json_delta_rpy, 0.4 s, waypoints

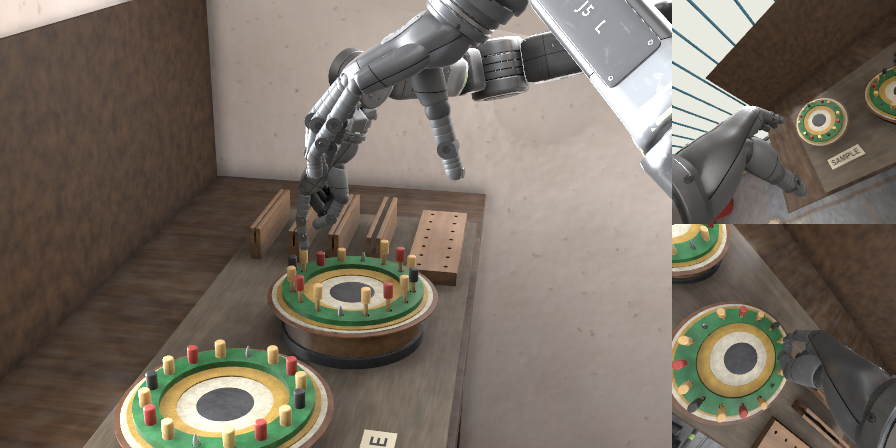R 517 -94 155, -37 -7 -93, 92 11 -37, 0, tips 33 78 94, 28 111 121, 5 40 64, -10 37 59, -22 37 55. L 413 318 395, 0 0 -100, -100 5 0, 96, tips 15 12 123, 21 -106 124, 4 -106 125, -13 -107 122, -28 -104 102. Base. Camera 347 998 620, 15 -91 -39, -99 -16 0

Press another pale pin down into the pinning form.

{"right": {"position": {"x": -6.8, "y": -3.3, "z": -27.6}, "rotation": {"roll": -0.2, "pitch": 0.7, "yaw": 0.0}, "thumb": {"thumb_x": 0.0, "thumb_y": -0.1, "thumb_z": 0.0}, "index": {"index_x": 0.2, "index_y": -1.2, "index_z": 0.5}, "middle": {"middle_x": 0.0, "middle_y": 0.0, "middle_z": -0.1}, "ring": {"ring_x": 0.0, "ring_y": 0.0, "ring_z": -0.1}, "little": {"little_x": 0.3, "little_y": -0.3, "little_z": 0.4}}, "left": {"position": {"x": 0.1, "y": 0.5, "z": -0.4}, "rotation": {"roll": 0.0, "pitch": 0.1, "yaw": 0.0}}}
